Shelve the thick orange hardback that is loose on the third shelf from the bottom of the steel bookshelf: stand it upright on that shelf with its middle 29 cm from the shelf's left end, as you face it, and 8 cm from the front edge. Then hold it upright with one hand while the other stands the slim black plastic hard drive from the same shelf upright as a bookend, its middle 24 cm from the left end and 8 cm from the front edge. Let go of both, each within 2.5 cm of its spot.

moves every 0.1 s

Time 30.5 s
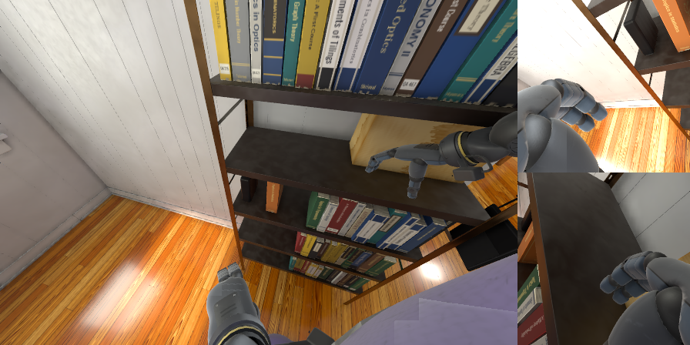C544 R581578323501600500454501589083t517489604i526592607m507592607e634512242 L492594265500600501547500412083t517511604i526408607m507408607e453550180 E472543

R499499497t500501500i500499500m500499500 L499500498t500499500i500501500m500501500
R493499496502499498500t500503501i500497500 L498497502502503503500t500489501i500512500m500512500
R487496496507497494500t500513503i500491501m500495501 L496490509506509507500
R482494496510496491500t500508502i500497500m500498500 L495486513509512510500i500510500m500510500
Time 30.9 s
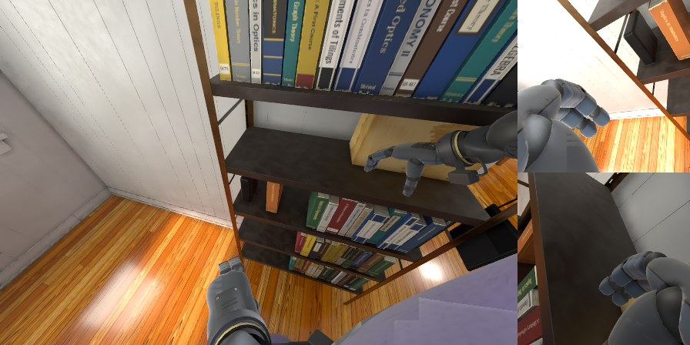C544 R578577323506600506451498587076t517496606i526588607m507588607e632515241 L491591268494600506539508408067t517501605i526419607m507419607e452550181 E472543

R480493496510496491500t500515502i500491501m500496500 L494485514509513511500t500496500i500504500m500504500
R480493497510496491500t500495499i500500499m500500499 L494485514509513511500t500491501i500505500m500502500
R481493497511496491500 L494485515510513511500t500499500i500501500
R481494496511496491500 L495486514509513511500
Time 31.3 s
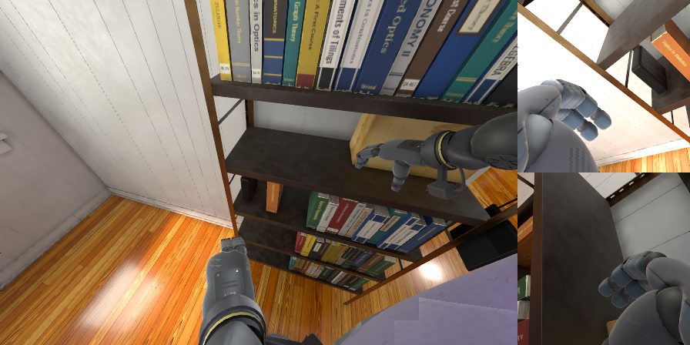C544 R571574323519596522445491583076t517495606i526587606m507587606e627522238 L489584275480595522518526405059t517496606i526422607m507422607e446549185 E472543

R481494496511496491500t500497499i500501500m500501500 L495485514509514511500i500499500m500499500
R481494497510497491500 L494486514509513511500
R481494496510497491500 L494486514509513510500
R482494497510496491500 L494485514509513510500e487491524
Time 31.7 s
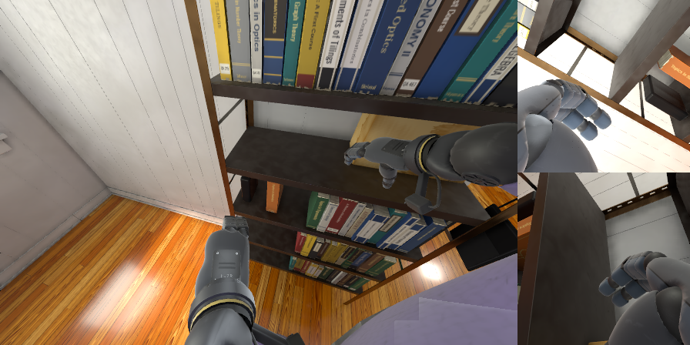C544 R563571323529588537440487579078t517494605i526587606m507587606e621529237 L486578283471588539494539408062t517499605i526421607m507421607e440547189 E472543

R482494497510496491500 L493486514509513511500
R482495497510496491500 L493486514510513511500
R481495497511496491500 L494486514509513511500
R481495496511496491500 L494486514509514511500
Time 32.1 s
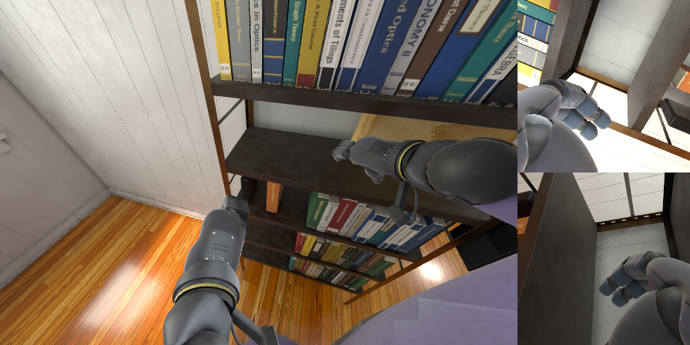C544 R556568323538576553433483572078t517494605i526587606m507587606e614535236 L484571290467576556470548418062t517499605i526421607m507421607e432543194 E472543

R482495496510496491500 L493486514509514511500
R482495497510496491500 L493487514509513510500
R482494497510496491500 L493486514509513510500
R482495497510496491500 L493486514509513511500
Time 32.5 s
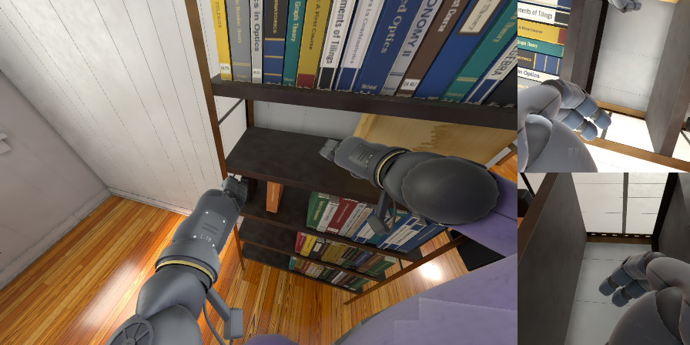C544 R549565323543562565426483565078t517494605i526587606m507587606e608539235 L481564297469562572447551433062t517499605i526421607m507421607e424539198 E472543

R482495497510496491500 L493486514509513511500e490484523
R482495497511496491500 L493487514509513510500e492484523
R482495497511496491500 L492486515509513511500e493484522
R482495498510496491500 L493486514509513511500e495485521
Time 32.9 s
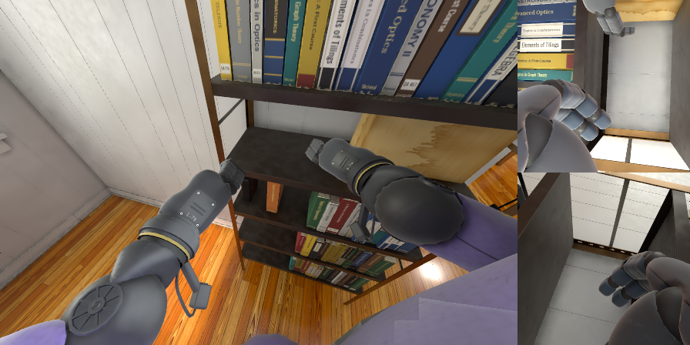C544 R541563323546545576420483558078t517494605i526587606m507587606e602542234 L479558305475547585427549452062t517499605i526421607m507421607e417533203 E472543

R482495497510496491500 L493486514509513511500
R482495497510496491500 L492486514509514510500
R482495497510496491500 L493485515509514510500
R482495498511496491500 L493486514509513511500e504490519
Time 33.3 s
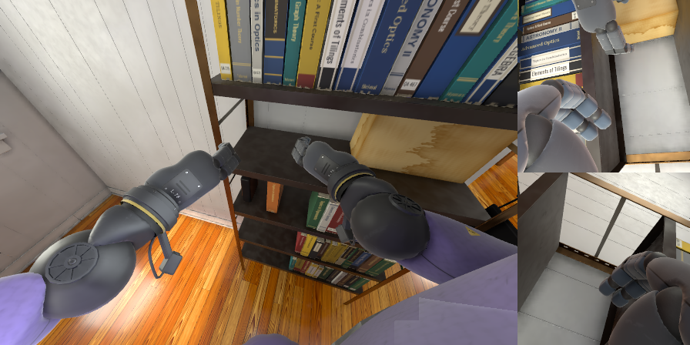C544 R534560324546527585415486551078t517494605i526587606m507587606e598544235 L477551312487531594413541474062t517499605i526421607m507421607e413528206 E472543

R483495498511496491500 L493486513509512511500e501483524
R483496498510497492500 L492486513509512510500e498472532
R483495498510497492500 L493485514509513510500
R483495498510496491500 L493484514509513511500
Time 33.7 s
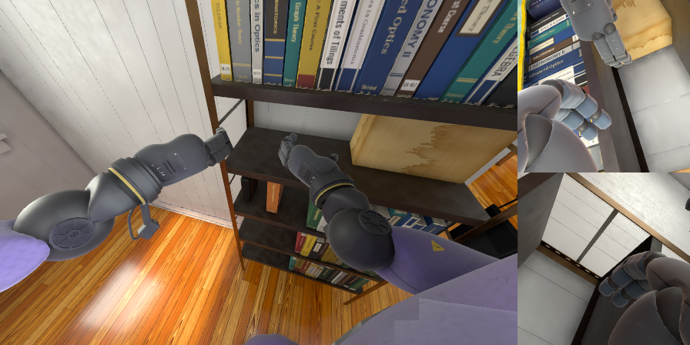C544 R527557324543508590411489544078t517494605i526587606m507587606e593546237 L474545320501517599404528496062t517499605i526421607m507421607e409518215 E472543

R482495498510496491500 L493483514509513511500
R483495498510496491500 L493484513509514511500
R483495498510496491500 L493484513509514511500
R482495498510496491500 L493485513508513511500
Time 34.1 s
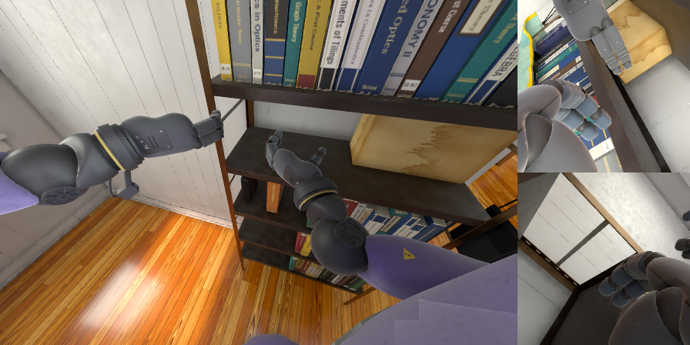C544 R520555324538489592407495538078t517494605i526587606m507587606e590547240 L471538327519505598402511518062t517499605i526421607m507421607e408499227 E472543

R482495498511496491500 L493485513508513510500
R487496498508497493500 L494488509507510508500
R493498498504498496500 L498494502503505504500
L500499497500501501500
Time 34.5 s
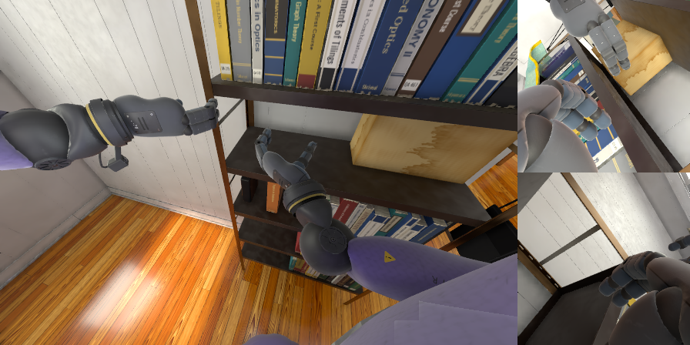C544 R515553324533477592406500534078t517494605i526587606m507587606e588547243 L470534331530501595405500530062t517499605i526421607m507421607e413491233 E472543

hold
hold
hold
R500500498
R500500497
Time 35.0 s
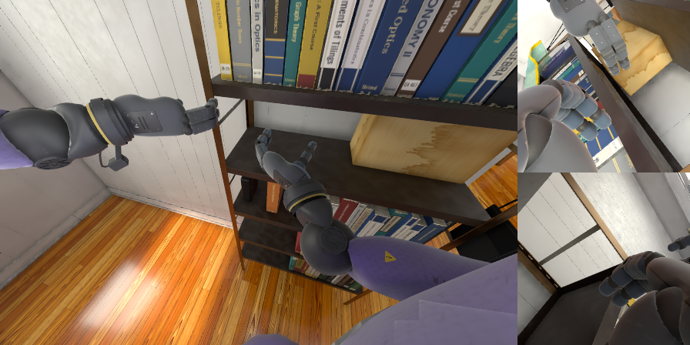C544 R515553324533477592406500534078t517494605i526587606m507587606e588547243 L470534331530501595405500530062t517499605i526421607m507421607e413491233 E472543

hold
hold
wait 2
R499502498 L499502496
R499505498e498505507 L499506496e518510510
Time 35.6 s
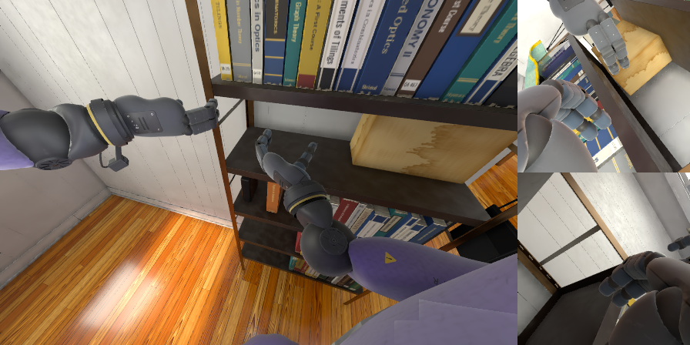C544 R515554324533477592406500534078t517494605i526587606m507587606e588547243 L470535331530501595405500530062t517499605i526421607m507421607e413491233 E472543

R499508497e498509506 L500509495e518513511
R499512497e498513506 L500512495e518516511
R499515498e498515507 L499514496e518518511
R500519498e498518507 L499519496e518522511
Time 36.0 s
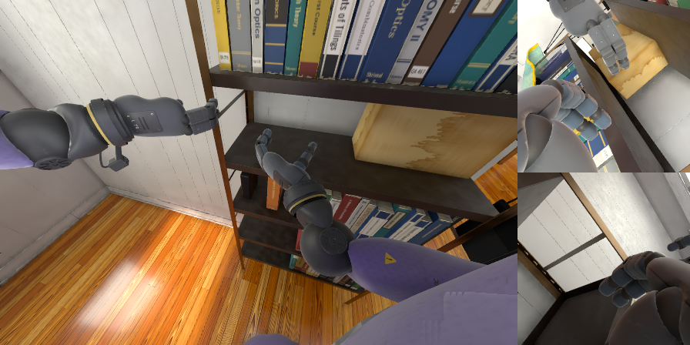C544 R515553324533477592406500534078t517494605i526587606m507587606e587546242 L470534331530501595405500530062t517499605i526421607m507421607e413489234 E472543

R500521498e498520507 L499521496e518525511
R499524498e498521507 L500524496e519527510
R499527498e497521507 L500527496e520530511
R499525498e497520507 L500525496e519529510
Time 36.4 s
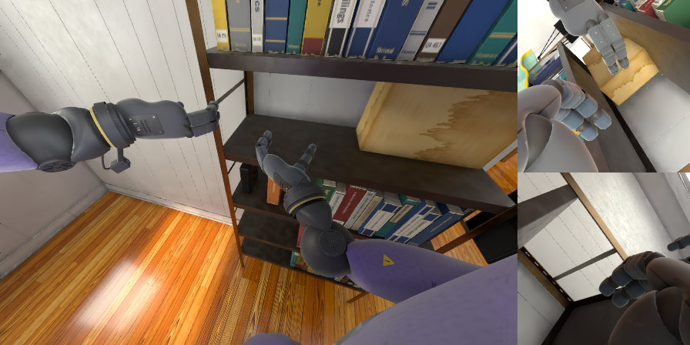C544 R515555324533477592406500534078t517494605i526587606m507587606e587546242 L470536331530501595405500530062t517499605i526421607m507421607e414489235 E472543

R499521498e498519507 L500522495e517526510
R499520497e499519507 L499520495e516524510
R500520497e499520507 L500520496e516524510
R500521498e499521507 L500521496e516526510
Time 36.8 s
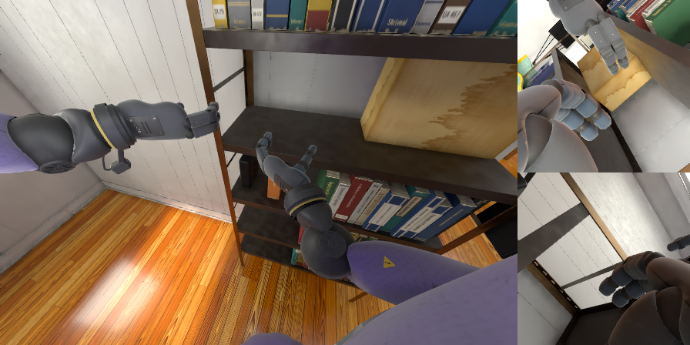C544 R516555323533477592406500534078t517494605i526587606m507587606e587546241 L470536331530501595405500530062t517499605i526421607m507421607e414489235 E472543

R499521499e498521508 L500521496e516526510
R499520498e498521508 L499520496e515526509
R499520498e498520507 L499521496e515526509
R500521498e498520507 L499521496e515526510
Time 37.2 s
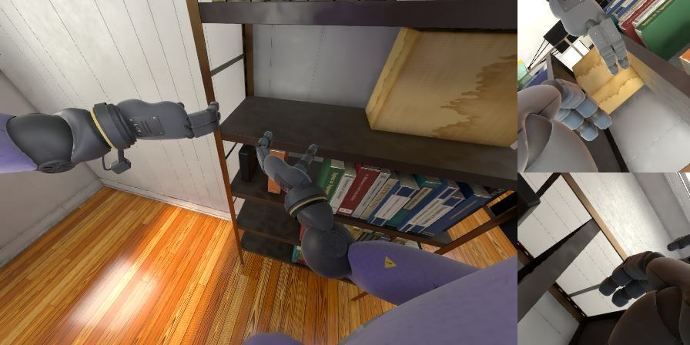C544 R516555323533477592406500534078t517494605i526587606m507587606e587546241 L470536331530501595405500530062t517499605i526421607m507421607e414489235 E472543

R500521498e499520508 L500520496e514525510
R499521498e499520508 L500521497e514526510
R499520498e498520508 L499521497e514526510
R499520498e498520507 L499521496e513525510
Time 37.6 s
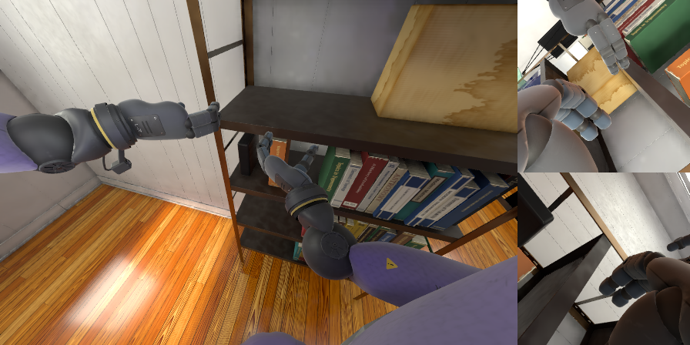C544 R516554323533477592406500534078t517494605i526587606m507587606e588546241 L471536331530501595405500530062t517499605i526421607m507421607e413488236 E472543

R500520498e499520507 L499520496e513524510
R500520498e499520507 L500521496e512525510
R499520498e499521507 L500520497e512525510
R499522498e498521508 L499521497e512526510
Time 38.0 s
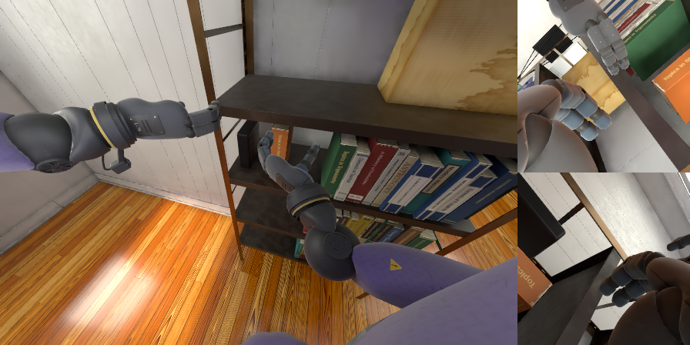C544 R516554323533477592406500533078t517494605i526587606m507587606e588545240 L471535330530501595405500530062t517499605i526421607m507421607e413487236 E472543

R499522499e498521507 L499521497e511526510
R500522499e498521507 L500522497e511526510
R500521498e499521507 L500522497e511526510
R500520498e499520508 L500521496e510525510
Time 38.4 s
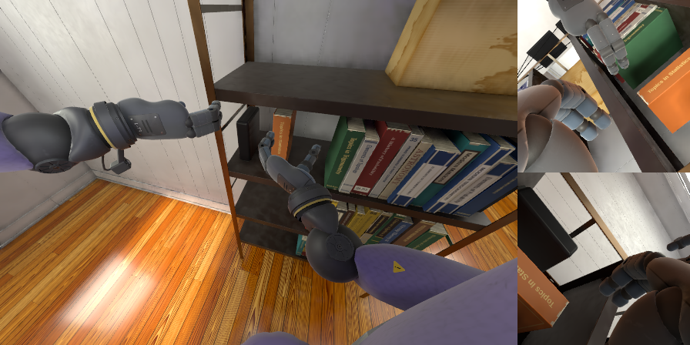C544 R517553322533477592406500533078t517494605i526587606m507587606e588545240 L471535330530501595405500530062t517499605i526421607m507421607e412487236 E472543

R499520498e499520508 L499520496e510524510
R499520498e498520507 L500520496e509524510
R499521498e498520507 L500521497e510525510
R500519498e499520507 L499520498e509523510
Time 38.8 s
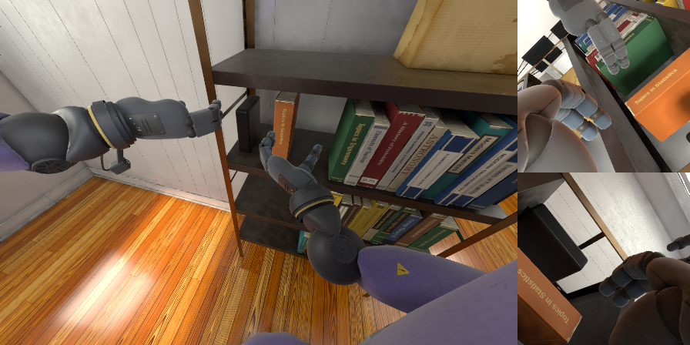C544 R517553321533477592406500533078t517494605i526587606m507587606e589544239 L472534329530501595405500530062t517499605i526421607m507421607e410487236 E472543

R500521498e499521507 L499522497e509525511
R500522499e499521507 L500521497e508525510
R499521499e499521507 L500520497e507524510
R499521498e499521507 L500521497e507524511
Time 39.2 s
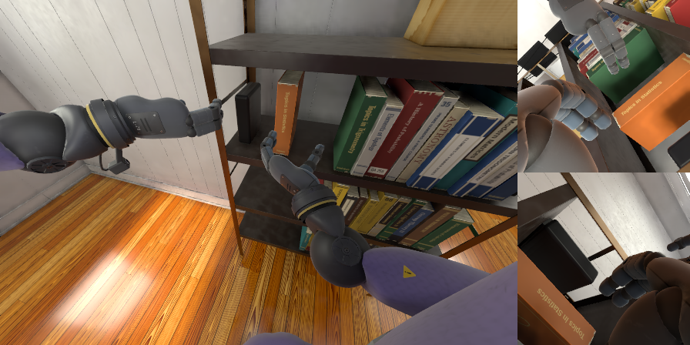C544 R518552320533477592406500533078t517494605i526587606m507587606e589543238 L473533328530501595404500530062t517499605i526421607m507421607e409486237 E472543

R500521498e499521507 L500522497e507525511
R500521499e499521507 L500521497e506524511
R500521499e499521507 L500521497e505524511
R500520498e499521507 L499520497e505524510
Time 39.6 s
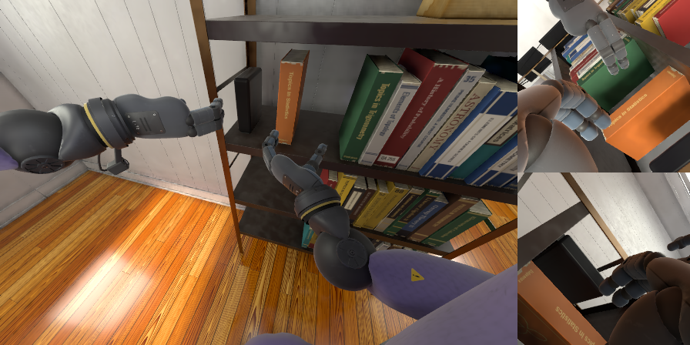C544 R518551319533477592406500533078t517494605i526587606m507587606e590542238 L473533327530501595405500530062t517499605i526421607m507421607e407485237 E472543

R500519498e499520507 L500519497e504523510
R499517498e499520507 L500516497e503522511
R499513498e499519506 L500513497e503518510
R500509498e498513506 L499510497e506513510
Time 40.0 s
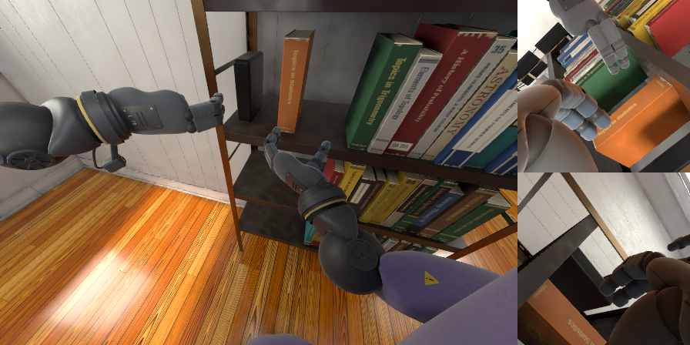C544 R519549318533477592406500533078t517494605i526587606m507587606e591542237 L474530326530501595405500530062t517499605i526421607m507421607e405484237 E472543

R500506498e498507506 L500506497e509509509
Re498503506 Le511505509
hold
R499501499
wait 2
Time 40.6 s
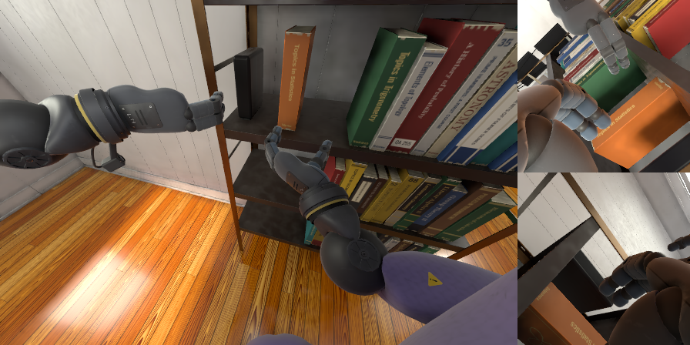C544 R519548318532477592406500533078t517494605i526587606m507587606e591542236 L474530326530501595405500530062t517499605i526421607m507421607e404484237 E472543

hold
R500499498 L500500498
R500499498500501500500e499507506 L500499498e506505508
Re499512505 Le502507509
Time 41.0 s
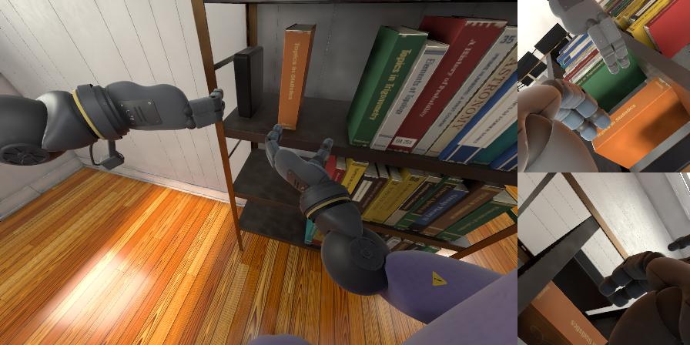C544 R519546318533478592406500534078t517494605i526587606m507587606e592541236 L474528325530501596404500530062t517499605i526421607m507421607e403483237 E472543

Re500516505 Le500510509
Re501516505 L499499498501500500500e499509509
R500500498e501516505 Le499510509
R500501499e500514505 Le501509509
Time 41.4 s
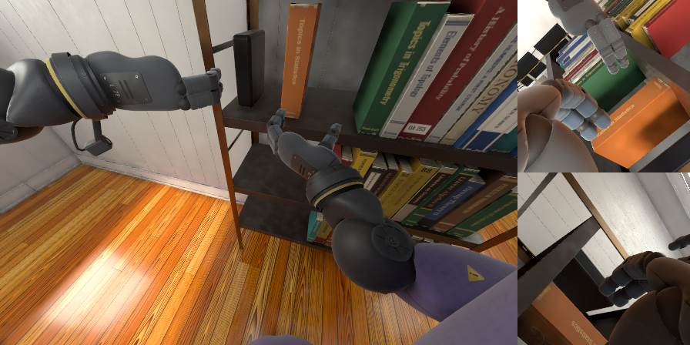C544 R520539317533478592406500534078t517494605i526587606m507587606e593540235 L475520324530500595405500530062t517499605i526421607m507421607e400479236 E472543

Re500511505 L500501497e503508509
R500501498 Le506505510
hold
L501500498
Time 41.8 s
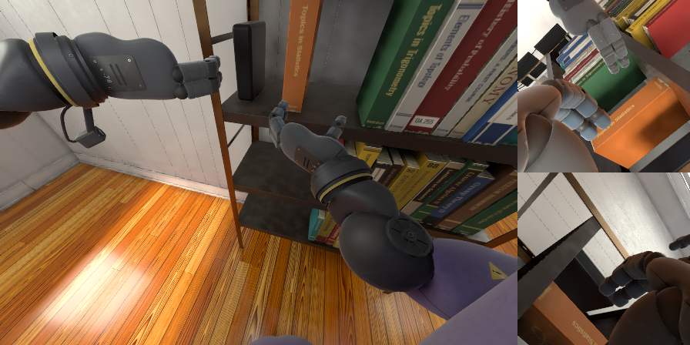C544 R520536316533478592406500534078t517494605i526587606m507587606e593540234 L475517324530500595405500530062t517499605i526421607m507421607e398478236 E472543

hold
hold
hold
E500493
E500471
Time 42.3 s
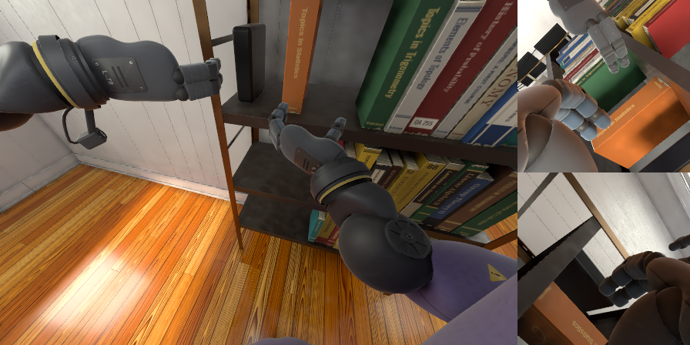C543 R520536316533477592406500534078t517494605i526587606m507587606e593540234 L475517324530500595405500530062t517499605i526421607m507421607e398478236 E472542

E500444
E500425
E500429
E500452
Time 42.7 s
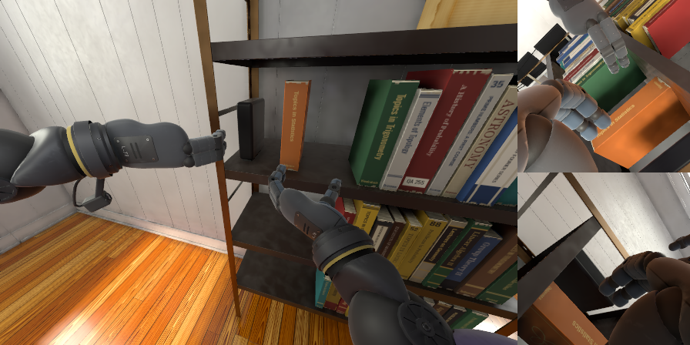C527 R520542314533477592406500534078t517494605i526587606m507587606e593546232 L475523322530500595405500530062t517499605i526421607m507421607e398484234 E472526

hold
hold
hold
hold
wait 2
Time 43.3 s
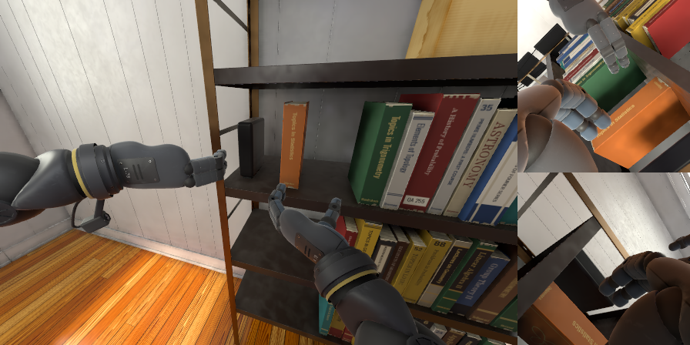C524 R520543314533477592406500534078t517494605i526587606m507587606e593548231 L475525322530500595405500530062t517499605i526421607m507421607e398485234 E472523

R493496514498500500500
R486493529496500501500
R483492535494500502500
R485493532494499502500
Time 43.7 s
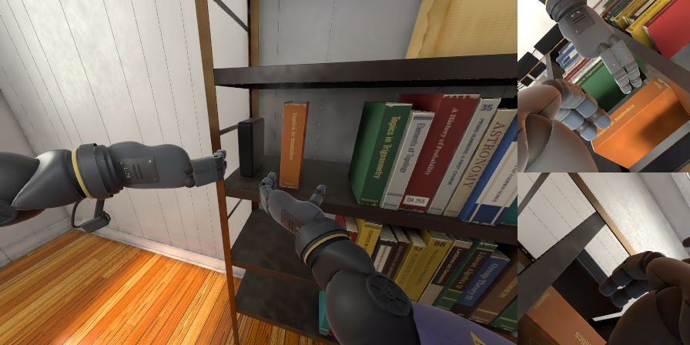C524 R516541324534483592406500535078t517494605i526587606m507587606e585550237 L475525322530500595405500530062t517499605i526421607m507421607e398485234 E472523

R491495519 L500500497
R496498506
hold
hold
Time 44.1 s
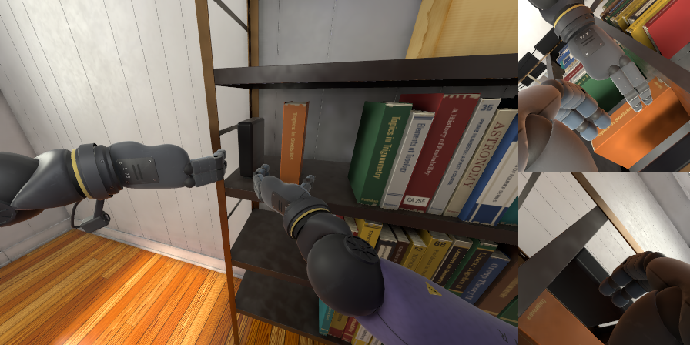C524 R514540330534486593406500534078t517494605i526587606m507587606e582551241 L475525322530500595405500530062t517499605i526421607m507421607e398485234 E472523

R504501512t500506500i500495500m500495500
R508502525
R509501529t500505500i500495500m500495500
R507500524t500505500i500495500m500495500
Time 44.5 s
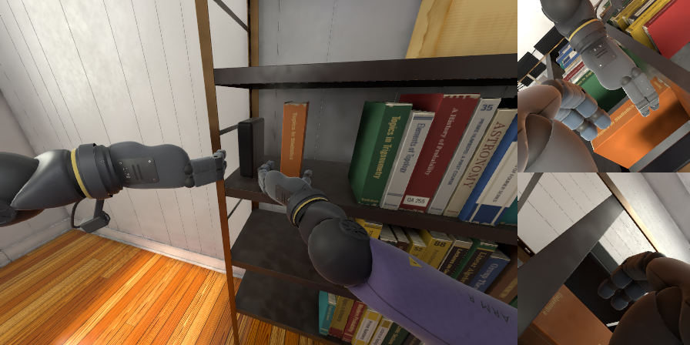C524 R516541338534486593406500534068t517499606i526583606m507583606e583550246 L475525322530500595405500530062t517499605i526421607m507421607e398485234 E472523

R505499516t500506500i500495500m500495500
R502500509t500506500i500495500m500495500
R501500503t500505500i500495500m500495500
R500500500t500505500i500495500m500495500
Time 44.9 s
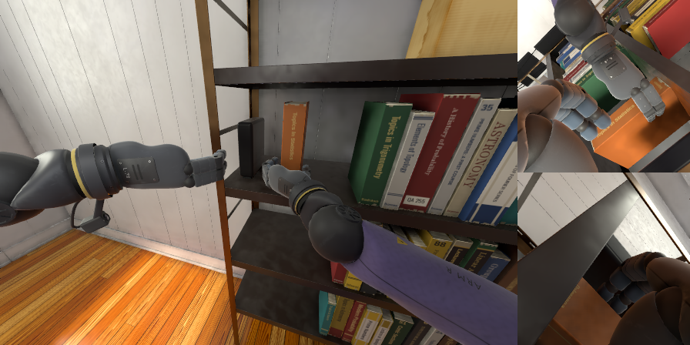C524 R518541344534486593406500534055t517506606i526577606m507577606e583550249 L475525322530500595405500530062t517499605i526421607m507421607e398485234 E472523

Rt500505500i500495500m500495500
Rt500504500i500495500m500495500
Rt500504500i500495500m500495500
Rt500504500i500495500m500495500
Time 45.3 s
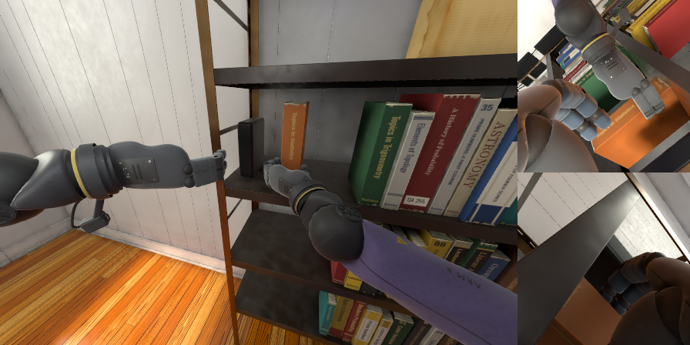C524 R518541344534486593406500534045t517510606i526571606m507571606e583550250 L475525322530500595405500530062t517499605i526421607m507421607e398485234 E472523

Rt500499500i500495500m500495500
Rt500504500i500497500m500499500
Rt501516498i500490498m500496499
Rt502528494i500484495m500492498
Rt502529493i500482495m500491498
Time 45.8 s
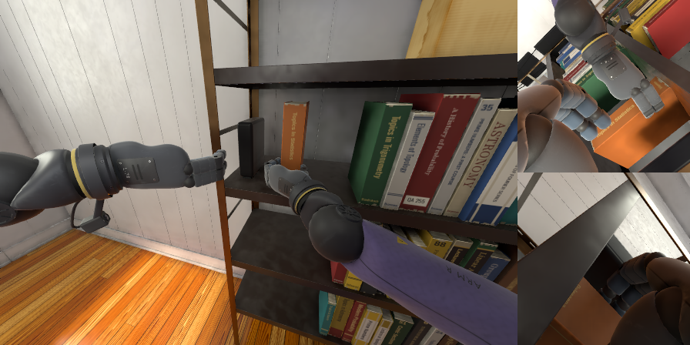C524 R518541344534486593406500534041t517512606i526568606m507568606e583550250 L475525322530500595405500530062t517499605i526421607m507421607e398485234 E472523

Rt502530493i500479494m500488498
hold
hold
Rt502530492
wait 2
R500495496 L508501500500497500500t500499500i500501500m500501500
